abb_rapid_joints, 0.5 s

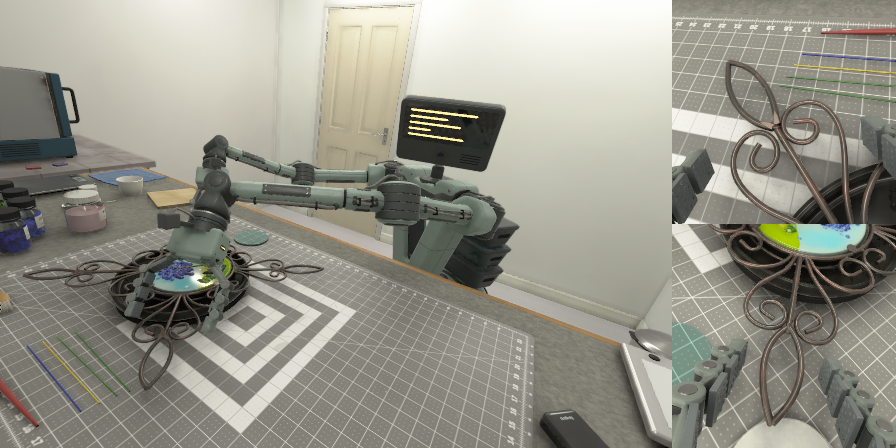R joints 83 21 -52 49 -83 85 -52, 752 -64 51, 14 69 -71, 98 -21 -1, 64. L joints 105 14 -114 39 -110 81 83, 831 316 47, 39 60 -70, 84 -55 0, 116. Torso joints 279. Camera 777 756 403, -41 -83 -39, -91 40 11
T_ROB_R: MoveAbsJ [83.3,21.0,-52.0,48.6,-82.6,85.0,-52.0], vmax, fine, tool0;
T_ROB_R: g_MoveTo 63.5;
T_ROB_L: MoveAbsJ [104.7,13.7,-113.9,38.8,-110.3,81.2,82.6], vmax, fine, tool0;
T_ROB_L: g_MoveTo 115.8;
Set_torso [279.1];

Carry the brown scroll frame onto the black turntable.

T_ROB_R: MoveAbsJ [84.8,21.0,-51.9,48.0,-82.3,86.2,-51.6], vmax, fine, tool0;
T_ROB_L: MoveAbsJ [105.8,13.5,-113.5,38.6,-110.0,82.2,81.8], vmax, fine, tool0;
